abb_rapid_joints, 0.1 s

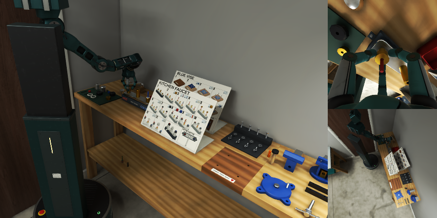R joints 56 40 57 39 -111 77, 401 -367 96, 0 0 -100, -55 -84 0, 34, tips 0 -25 152, 22 12 151, -22 13 152. Torso joints 833. Base. Camera -1285 -526 791, 89 -6 -45, -4 -100 5
MoveAbsJ [56.4,40.1,57.4,38.9,-110.6,76.6], vmax, fine, tool0;
g_MoveTo 33.7;
Set_thumb [0.0,-24.9,151.7];
Set_index [21.6,12.4,151.5];
Set_middle [-22.3,12.9,151.8];
Set_torso [832.6];
Set_base [0.0,0.0,0.0];

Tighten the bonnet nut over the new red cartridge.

MoveAbsJ [57.1,34.4,67.9,40.6,-100.5,97.0], vmax, fine, tool0;
g_MoveTo 15.2;
Set_thumb [0.0,-16.9,148.7];
Set_index [10.6,6.5,147.5];
Set_middle [-10.3,5.9,146.8];
